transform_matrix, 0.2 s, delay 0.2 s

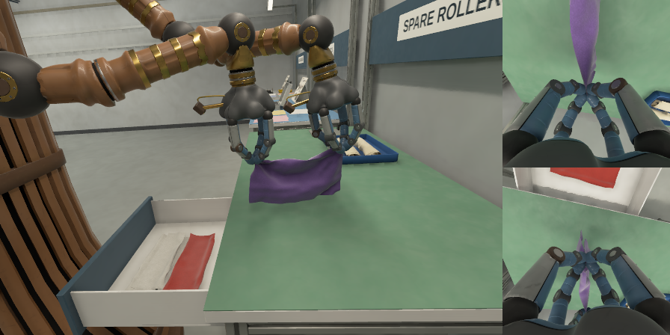R 611 17 982, 6 6 -100, 54 83 8, 2, tips 0 -11 175, 10 -1 174, 2 11 175, -12 -2 176. L 843 65 985, 25 -4 -97, -81 54 -23, 2, tips 0 14 175, 13 -1 175, 0 -8 173, -10 2 174. Base. Camera 660 -610 1186, -9 93 -34, 100 7 -7
right matrix: -0.837 0.544 0.063 0.611 0.547 0.835 0.057 0.017 -0.022 0.083 -0.996 0.982; gripper: 0.002; thumb: 0.000 -0.011 0.175; index: 0.010 -0.001 0.174; middle: 0.002 0.011 0.175; ring: -0.012 -0.002 0.176
left matrix: -0.535 -0.807 0.252 0.843 -0.838 0.544 -0.038 0.065 -0.106 -0.231 -0.967 0.985; gripper: 0.002; thumb: 0.000 0.014 0.175; index: 0.013 -0.001 0.175; middle: 0.000 -0.008 0.173; ring: -0.010 0.002 0.174
base: 0.000 0.000 0.000

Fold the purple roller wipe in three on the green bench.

right matrix: -0.837 0.544 0.064 0.611 0.548 0.835 0.057 0.017 -0.022 0.083 -0.996 0.965; gripper: 0.000; thumb: 0.000 -0.005 0.172; index: 0.001 0.000 0.168; middle: 0.000 -0.001 0.168; ring: 0.001 0.000 0.168
left matrix: -0.535 -0.807 0.252 0.843 -0.838 0.544 -0.038 0.065 -0.107 -0.231 -0.967 0.968; gripper: 0.000; thumb: 0.000 0.007 0.172; index: 0.001 0.000 0.169; middle: 0.000 0.000 0.168; ring: -0.001 0.000 0.169
